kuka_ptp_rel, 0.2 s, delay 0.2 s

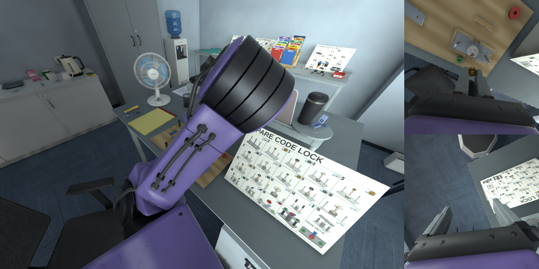R joints 152 27 59 75 12 -136 92, 460 -164 462, 0 0 -100, 0 100 0, 94. L joints 149 -17 -47 135 64 -53 144, 306 425 123, 0 0 -100, 48 -88 0, 18. Torso joints 654. Base. Head 56 42. Camera 96 70 627, 42 62 -67, 83 -56 0

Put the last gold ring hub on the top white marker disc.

R: PTP_REL {A1 -0.01, A2 0.16, A3 -0.01, A4 0.07, A5 -0.06, A6 0.01, A7 -0.06}
L: PTP_REL {A1 -1.00, A2 0.20, A3 -0.27, A4 -1.64, A5 0.26, A6 -1.06, A7 4.80}
L: GRIP(0.5)
